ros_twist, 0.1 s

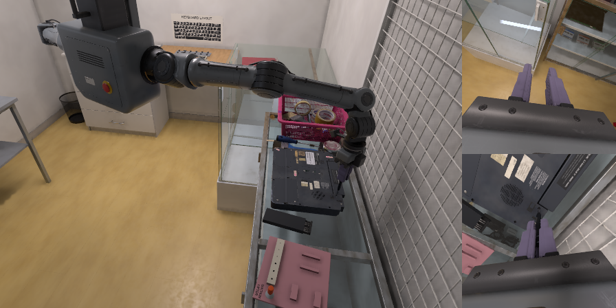R 207 -852 1082, 0 0 -100, 93 -37 0, 9. L 477 258 1164, 43 -61 -67, -82 -57 0, 26. Base. Camera -663 -917 1758, 68 42 -60, 53 -84 2

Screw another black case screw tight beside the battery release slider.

right_twist: {linear: {x: 0.000, y: 0.000, z: 0.000}, angular: {x: 0.00, y: 0.00, z: 0.00}}
right_gripper: {position: 0.000}
left_twist: {linear: {x: 0.000, y: 0.000, z: 0.000}, angular: {x: 0.00, y: 0.00, z: 0.00}}
left_gripper: {position: 0.026}
cmd_vel: {linear: {x: 0.000, y: 0.000}, angular: {z: 0.00}}
